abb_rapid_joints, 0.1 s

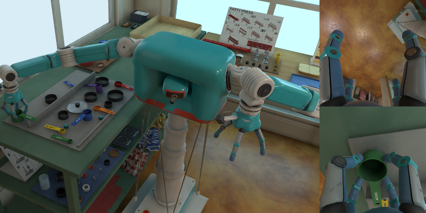R joints 28 69 -16 57 70 -90 -149, 419 -672 50, 1 0 -100, -67 74 0, 53, tips 0 -33 124, 32 0 124, 0 33 124, -34 0 124. L joints 88 80 -54 98 -72 113 -47, 422 370 366, 1 0 -100, 1 -100 0, 126, tips 0 73 123, 73 0 123, 0 -73 123, -73 0 123. Torso joints 476. Base. Camera 1174 441 987, -74 -34 -58, -47 88 7
T_ROB_R: MoveAbsJ [28.1,69.5,-15.5,57.2,70.0,-89.9,-149.2], vmax, fine, tool0;
T_ROB_R: g_MoveTo 52.7;
T_ROB_R: Set_thumb [0.0,-32.7,123.7];
T_ROB_R: Set_index [32.2,0.0,123.8];
T_ROB_R: Set_middle [0.0,33.4,123.7];
T_ROB_R: Set_ring [-33.8,0.0,123.6];
T_ROB_L: MoveAbsJ [88.4,80.0,-53.9,97.5,-71.6,112.5,-46.8], vmax, fine, tool0;
T_ROB_L: g_MoveTo 126.1;
T_ROB_L: Set_thumb [0.0,72.7,123.1];
T_ROB_L: Set_index [72.8,0.0,123.1];
T_ROB_L: Set_middle [0.0,-72.8,123.1];
T_ROB_L: Set_ring [-72.8,0.0,123.1];
Set_torso [475.6];
Set_base [0.0,0.0,0.0];

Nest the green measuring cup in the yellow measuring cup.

T_ROB_R: MoveAbsJ [28.1,69.5,-15.5,57.4,70.1,-90.0,-149.1], vmax, fine, tool0;
T_ROB_R: g_MoveTo 35.6;
T_ROB_R: Set_thumb [0.0,-21.9,119.8];
T_ROB_R: Set_index [18.3,0.0,118.9];
T_ROB_R: Set_middle [0.0,17.6,118.8];
T_ROB_R: Set_ring [-18.1,0.0,118.7];
Set_base [0.2,0.0,0.0];
